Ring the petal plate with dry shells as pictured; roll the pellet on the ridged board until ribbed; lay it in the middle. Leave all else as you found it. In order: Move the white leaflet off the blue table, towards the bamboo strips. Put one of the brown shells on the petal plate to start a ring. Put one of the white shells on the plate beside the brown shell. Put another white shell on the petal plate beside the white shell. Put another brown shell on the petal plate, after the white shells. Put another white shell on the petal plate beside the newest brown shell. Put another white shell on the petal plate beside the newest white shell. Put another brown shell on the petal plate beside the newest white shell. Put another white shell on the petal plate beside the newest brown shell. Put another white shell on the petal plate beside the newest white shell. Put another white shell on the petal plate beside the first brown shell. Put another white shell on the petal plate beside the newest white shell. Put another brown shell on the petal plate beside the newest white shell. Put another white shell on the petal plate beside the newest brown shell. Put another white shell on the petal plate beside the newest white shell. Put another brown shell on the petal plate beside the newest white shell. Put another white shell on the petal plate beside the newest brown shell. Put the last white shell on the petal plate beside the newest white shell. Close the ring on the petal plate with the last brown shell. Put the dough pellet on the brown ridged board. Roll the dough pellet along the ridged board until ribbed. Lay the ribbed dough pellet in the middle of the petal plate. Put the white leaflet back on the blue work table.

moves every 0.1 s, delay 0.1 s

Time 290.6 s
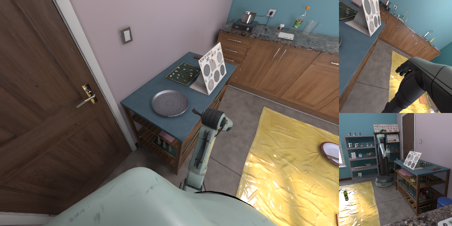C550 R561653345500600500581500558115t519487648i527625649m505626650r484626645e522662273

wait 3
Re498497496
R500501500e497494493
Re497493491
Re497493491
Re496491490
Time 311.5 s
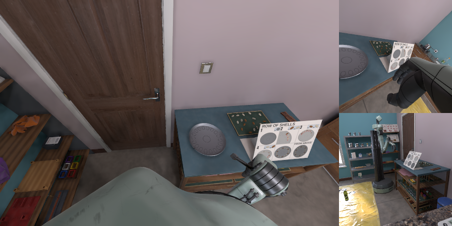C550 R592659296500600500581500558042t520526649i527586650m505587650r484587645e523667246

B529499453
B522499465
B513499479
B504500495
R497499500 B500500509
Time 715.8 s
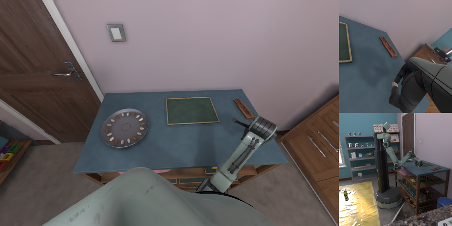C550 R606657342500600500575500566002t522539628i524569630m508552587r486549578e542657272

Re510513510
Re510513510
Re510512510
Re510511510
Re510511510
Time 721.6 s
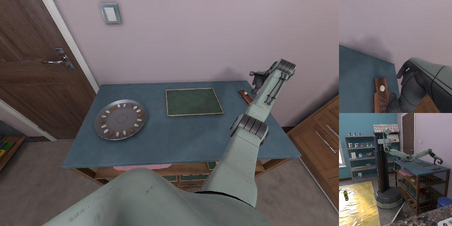C550 R632631413504600509540490591030t521522631i522591632m508552589r486549580e570600314

Ri500501500
Rt517509503i500509503m500501507r500499501
Rt546531500i501533508m498513537r500501521
Rt560556486i506563496m497564560r496528555
Rt546573467i509563486m498616535r492588557
Rt509574457i510542481m500617495r491620517
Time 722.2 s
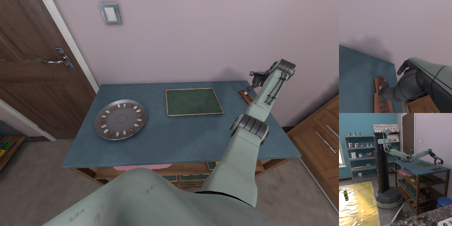C550 R632631413504600509540490591039t584572621i526650633m504610651r483575635e570600314

Rt488553466i508520485r495597483
Rt484526483i505510491
Rt490508496m500507493r500513488
R499501499t497501501
R498502497502497501500t497502500i500501498
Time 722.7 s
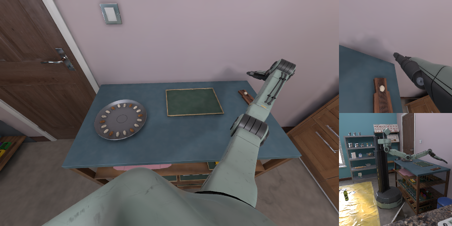C550 R632631413504600509540490591036t572623589i535672616m506684622r477673617e570600313

R496504495504494501500i500502498
R493508490506491502500t499500500
R490510488508488504500t498500501i500502497
R489511487510486504500
R490510486510486504500i500499501
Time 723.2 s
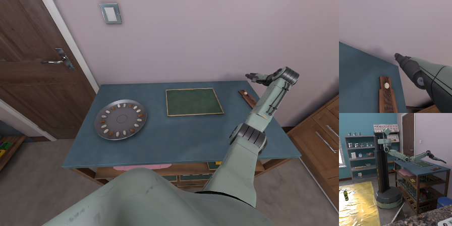C550 R628634409498598520526481595036t570624589i535673614m505684622r477673617e571613305

R490511486510486505500i500498502
R489511487510485505500
R489512486510485505500i500499501
R489512487510486505500
R490511488509486505500
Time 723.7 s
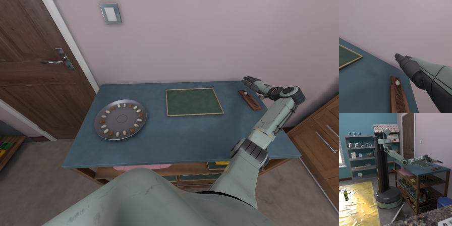C550 R621640402484592536501463593035t569624589i535671616m505684622r477673617e574621296

R491510489508487505500
R494508491507491504500
R496505494505494503500
hold
hold
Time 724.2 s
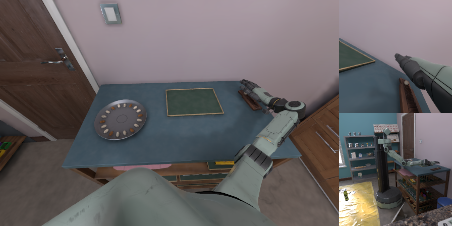C550 R617644398471585544488451586035t569624589i535672616m505684622r477673617e576621293

hold
R499514500
R499528500
R499531500
R500526501
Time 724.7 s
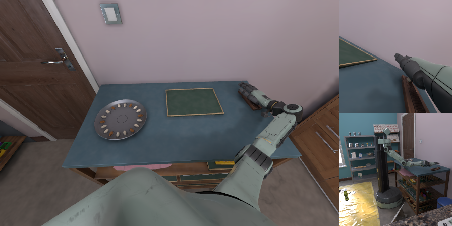C550 R617653398470585544488451586035t569624589i535672616m505684622r477673617e576622293

R500519500
R500511500
R500506500
R500504499
R502502493
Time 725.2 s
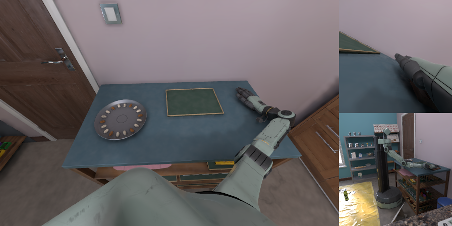C550 R617659398471585544488451586035t569624589i535672616m505684622r477673617e576621293

R503500487
R503499484
R503499484
R503499485
R504499485
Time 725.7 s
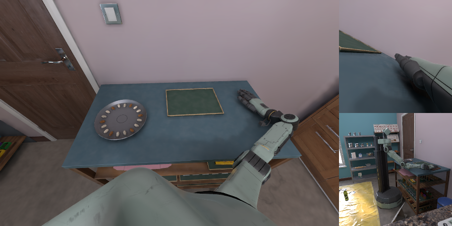C550 R618659391471585544488451586035t569624589i535672616m505684622r478674616e575627288

R503499485
R503498486r499498501
R502494491
R500491500r499499501
R497495514
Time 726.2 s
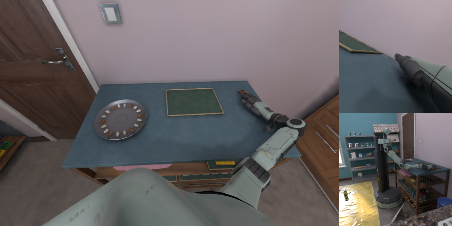C550 R620657384471585544488451586035t569624589i535672616m505684622r477673617e575630285

R495501523r500501500
R496506517
R499508506
R500508500
R500506498
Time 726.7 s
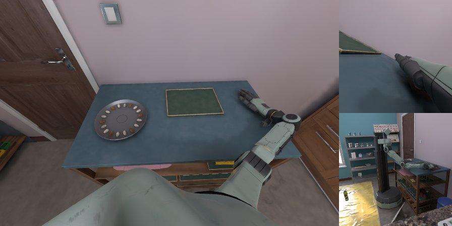C550 R618659391470585544488451587035t569624589i535672616m505684622r477674616e575626289

R501503493
R503500488
R504499485r501499501
R504499484
R503500484
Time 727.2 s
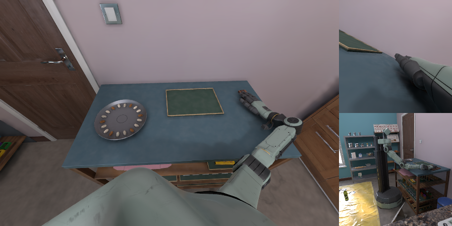C550 R620660386471585544488451586035t569624589i535672616m505684622r478674616e575630285

R502499485r500498501
R503498485
R503498486r499499501
R502494492
R500490500r499499502
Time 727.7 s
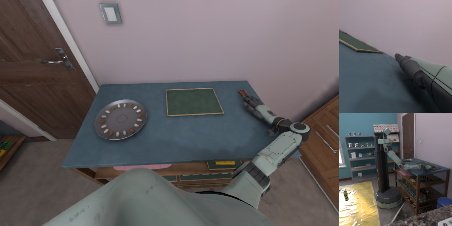C550 R621659378471585544488451586035t569624589i535672616m505684622r478674616e575633281

R497494513
R495500523r500501500
R496506518r500501499
R499509506
R500508500
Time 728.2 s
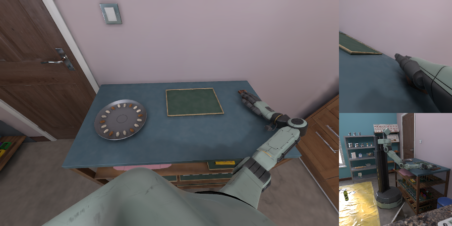C550 R620658384470585543488452587035t569624589i535672616m505684622r477673618e575629284

R501507498r500499500
R502505493
R503503487r499500499
R503501484r499500498
R503501483r498501497
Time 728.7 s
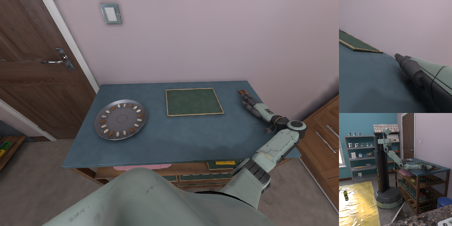C550 R621660381471585545487450586035t569624589i535672616m505684622r479671620e575632282

R503502484r498501496
R504501484r498502495
R504500484r497504491
R503499486r498505491
R500500498r500502499
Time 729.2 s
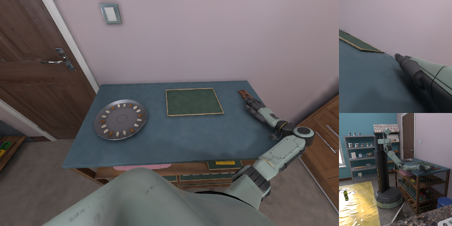C550 R622659372471585544488451586035t569624589i535672616m505684622r476675613e574635277

R498501510r501501501
R497502515r501500502
R497502516r501497505
R497501516
R497501515
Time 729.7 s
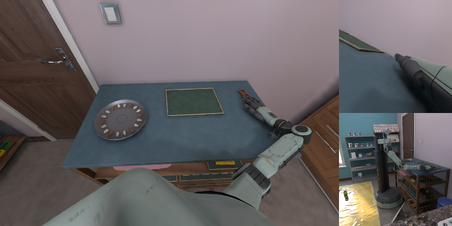C550 R621660378470585544488451586035t569624589i535672616m505684622r477676614e575632281

R497502515
R497502513r500499501
R499500502
R502499490
R504499484
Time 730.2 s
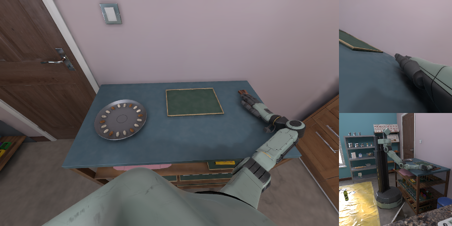C550 R620661382471585544487451586035t569624589i535672616m505684622r478673617e575631283

R504499484
R503499485
R503499485
R503499484
R502498486
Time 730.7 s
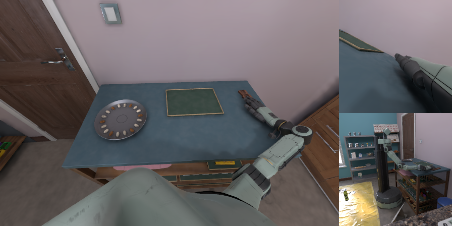C550 R622660373471585544488451586035t569624589i535672616m505684622r478674616e574635278

R501494492r499499500
R501488497
R501478500
R500470500r500501500
R500468500
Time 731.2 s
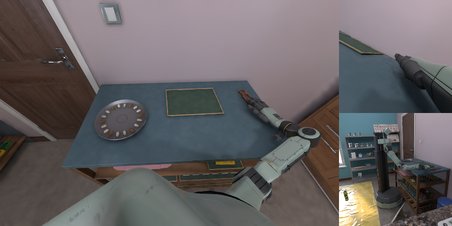C550 R623650370471585544488451586035t569624589i535672616m505684622r477673616e575634277

R500472501
R500483501
hold
hold
hold
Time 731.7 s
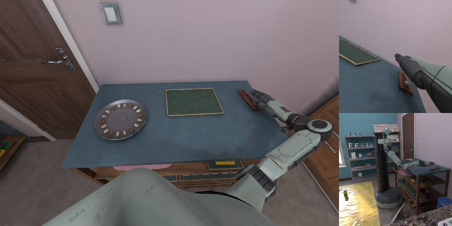C550 R623643371471585544488451587035t569624589i535672616m505684622r477673617e577632278

R502513496
R505527493
R506531492
R506526494
R503519496
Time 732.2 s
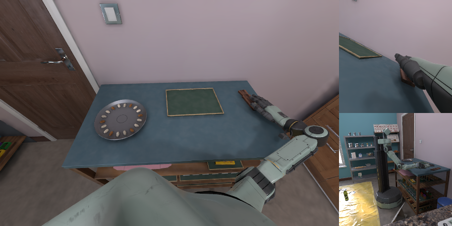C550 R625653368470585544488451586035t569624589i535672616m505684622r477673617e576634276

R501512498
R500509500
R500508501
R498506507
R497504512
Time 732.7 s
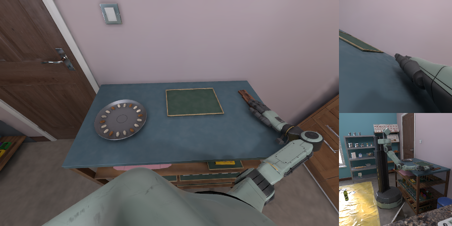C550 R625660369471585544488451586035t569624589i535672616m505684622r477675615e576634276

R497502515r501498501
R496502516r501498502
R496502516
R497502515
R497502515
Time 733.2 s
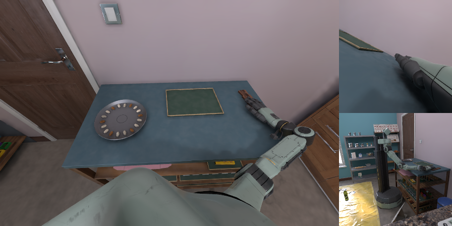C550 R623660376471585544488451586035t569624589i535672616m505684622r478674615e576631281

R497502513r500498502
R500500502
R502500491r499498502
R503499485
R503498484r499499502
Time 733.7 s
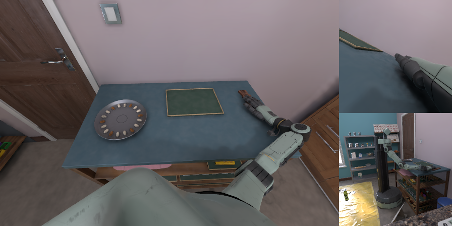C550 R623661377471585544488451586035t569624589i535672616m505684622r478673616e576631280

R503499484
R503500485
R504499485
R503498486
R501494492
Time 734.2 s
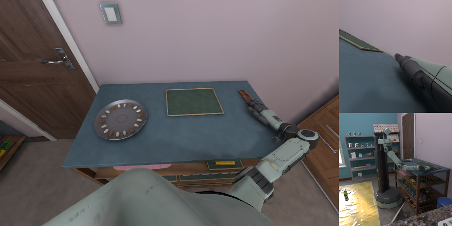C550 R625660369471585544488451586035t569624589i535672616m505684622r477674616e576634276

R500488497r500498502
R500477500
R501469500r500501499
R500468500
R500472500
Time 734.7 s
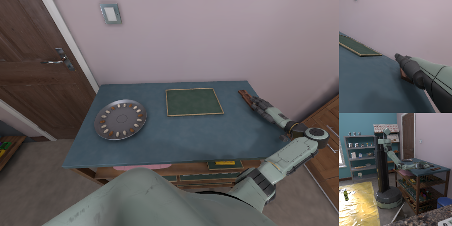C550 R625649367471585544488451586035t569624589i535672616m505684622r477673618e577633276

R500483501
hold
hold
hold
R504493505497500498500
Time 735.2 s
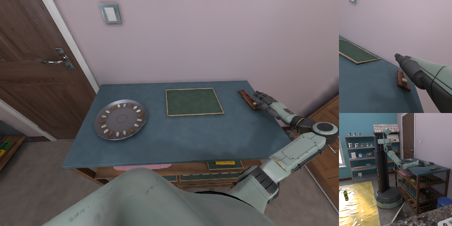C550 R625643367471585544488451586035t569624589i535672616m505684622r477673617e578632277

R510485512495500495500
R515476521492500491500
R519470527490501488500
R521466529489501488500
R519469526490501488500
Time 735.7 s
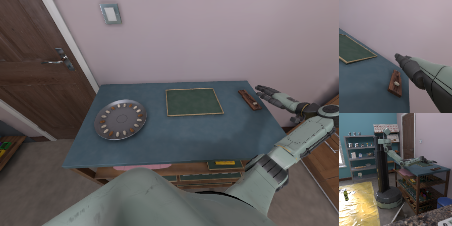C550 R633632377483593531482466592035t569624589i535672616m505684622r477673617e586612289

R515476520492501490500
R510484513495501493500
R505492506
R502498502500500499500
R501500500
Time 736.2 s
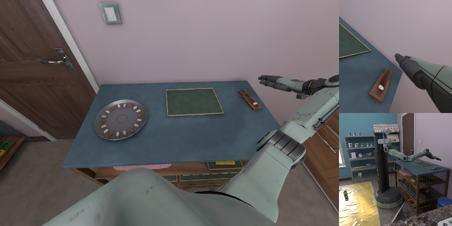C550 R640623384495598521480478595035t569624589i535672616m505684622r477673617e588599296

hold
hold
Rt512491505i497495507m500493507r500498501
Rt526462524i492481519m499448528r502471521
Rt517427545i488464527m500392513r505412521
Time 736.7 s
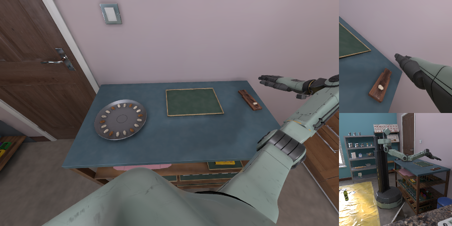C550 R640623384495598521480478595035t581614595i531666623m505671634r477667623e588599296

Rt477399554i489463524m502383468r508383480
Rt436401539i493471515m503422445r508408446
Rt439431516r504460446
Rt458464500m501495485
Rt484485497m501499493r501499492
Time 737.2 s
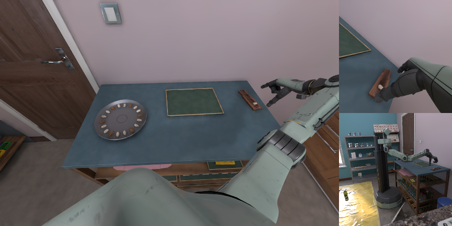C550 R640623384495598521480478595074t533496650i520626648m507553596r486548587e588599296

Rt490500499i500498500m500500495r500501494
R500501502499500499500t495506500i500495501m500500496
R499503504498500498500t497510500i500493501
R498504507496500497500t499511500i500491501
R498506509495500496500t499511500i499490501
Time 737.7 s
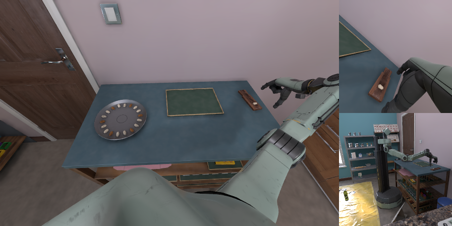C550 R640624385497598519479481596069t520497649i520619650m508553590r486549580e587598297

R497506510495501496500t499511500i499489500
R498507510495501496500t500510498i500489500
R498507510494500496500t500510492i500489496
R498507510494500496500t502511484i501490490
R498506509495501495500t502510482i501490485
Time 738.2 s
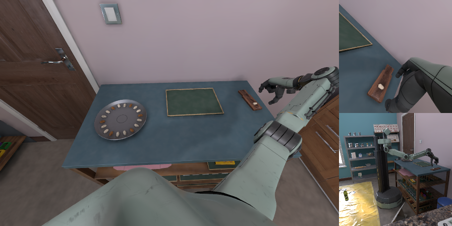C550 R639628390504600508479493597043t520514644i520600648m508552590r486549580e584592303

R497505508496500496500i502491484
R498505506497500497500t501506495i502491490
R500502504498500498500t501508499i502491496
R500501502t500510499i501490499
Rt500508500i500495500
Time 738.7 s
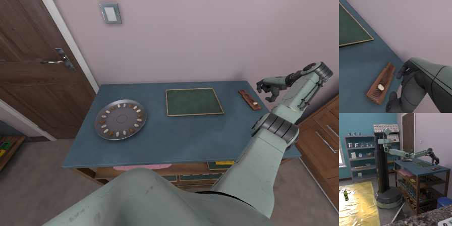C550 R638630393510600502479500598022t522527629i522585631m508552590r486549580e582589306

Ri500495500
Rt500499500
Rt500499500
Rt500501500i500499500
R499502500500501500500t500500499i500498499m500500499r500500499
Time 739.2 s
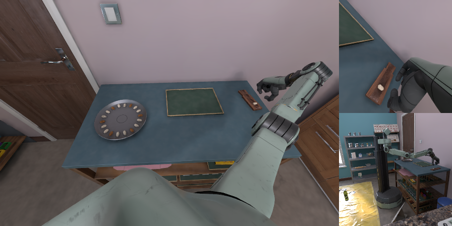C550 R638630394510600502479500598014t522532629i523579631m508552590r486549580e582589306

R495514499500503500500t500502500i500500499m500501500r500499500
R492526497500504500500m500500501
R491531497500504500500i500501500m500500501r500500501
R492527497500504500500
R495520498500503500500
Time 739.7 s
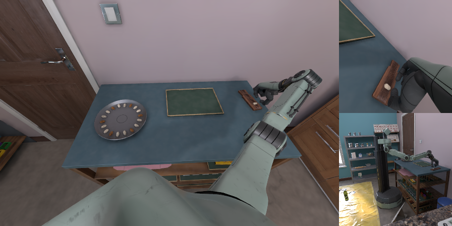C550 R634642392510600502486500599012t522534629i523579630m508552590r486548580e578604304

R498513499
R500506500
hold
R500500500
Rt500501500i500499501
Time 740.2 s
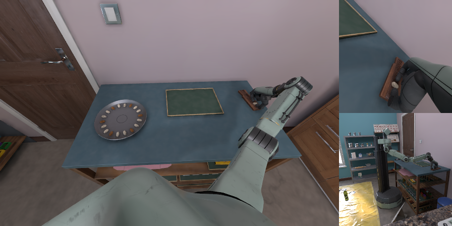C550 R634646392510600501487500599012t522534629i523579630m508552590r486548580e577606304

Rt500504500i500496501
hold
Rt500504500i500495500
Ri501495500
hold
Rt500501500i500497500
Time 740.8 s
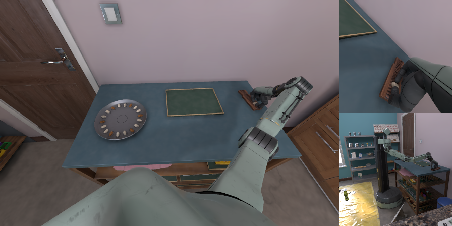C550 R634646392510600501487500599004t522539629i524572631m508552590r486548580e577606304

Rt500502500
Rt500503500i500499500
Rt500500499i500498499m500500499r500500499
Rt500500499i500497499m500500497r500500497
Rt500500499m500500496r500500496
Ri500498500m500500496
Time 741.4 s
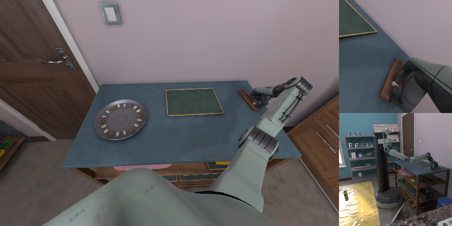C550 R634646392510600501487500599001t522540628i524569630m508552587r486549578e577607304

Rm500500497r500501497
Rt500501500i500499500
R500499500
R500496500i500499500
R500491500
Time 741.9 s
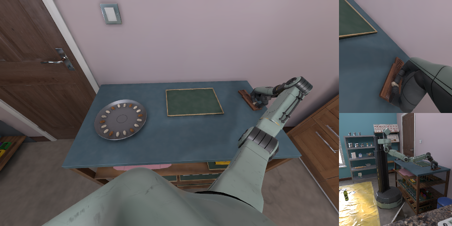C550 R634645392510600501487500599000t522541629i525568630m508552584r486550575e577606304

R500485500m500500501r500499501
R500480500
R500477500m500500502r500499502
R500479500
R500487500
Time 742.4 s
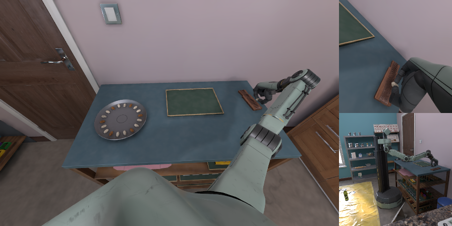C550 R634634392510599502487500599000t522541629i525568630m508552586r486548577e578602305

Rm500500501r500500501
hold
Rm500500501r500500501
hold
R500495500m500500501
R500488500e500489501
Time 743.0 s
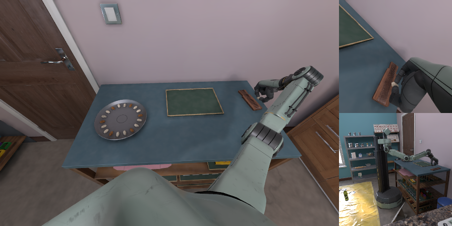C550 R634633392510600501487500599000t522541629i525568630m508552587r486548578e579602305

R500480500e500481500
R500475500e500477501
R500477500e500479501
R500481500e500481500
R500482500e500481500
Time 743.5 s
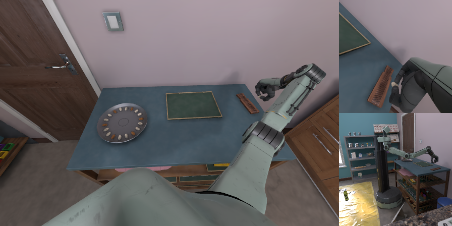C550 R634632392510600501487500599000t522541629i525568630m508552588r486548578e579600305

R500481500e500481500
R500482499e500482500
R500483499e499482500
R500487500e499483499
R500494500
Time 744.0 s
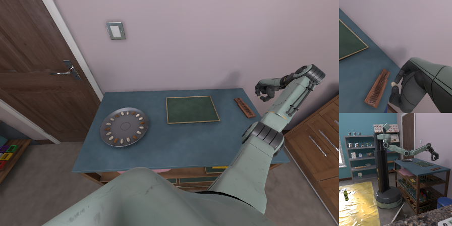C550 R634633392510599501487500599000t522541629i525568630m508552588r486548578e579601305

hold
R500500500
hold
hold
R490501499
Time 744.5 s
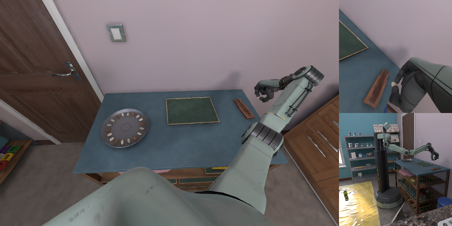C550 R634633392510600501487500599000t522541629i525568630m508552588r486548578e579601305

R479503497
R468505496
R460505495
R453507494499499501500
R449508494499499502500
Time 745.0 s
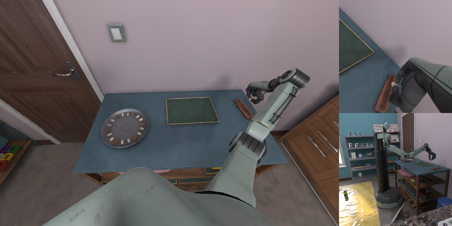C550 R616636390510599502486500599000t522541629i525568630m508552588r486548578e568619303

R448508494
R447508493
R447508493499500502500
R447508493
R448508494499499502500
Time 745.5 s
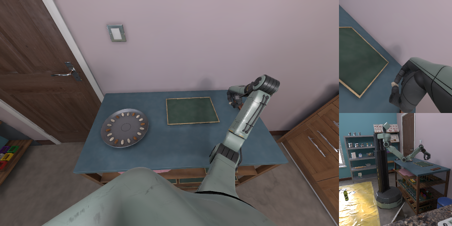C550 R587640386509600502487499599000t522541628i525568630m508552588r486548578e552636300

R447508494
R447508493
R448508493
R448507494499499502500
R448507494
